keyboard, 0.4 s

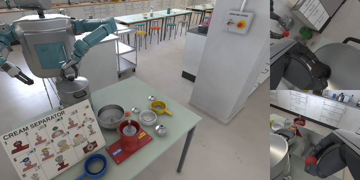R -592 462 750, 36 87 34, 69 0 -72, 20, tips 15 28 125, 21 63 126, 5 63 125. L -416 520 882, 1 100 0, 91 -1 41, 44, tips 15 -17 124, 21 -76 125, 4 -76 125. Base. Camera 824, 0 57 82, 100 0 0

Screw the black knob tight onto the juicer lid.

R> x15 L> d1 q27
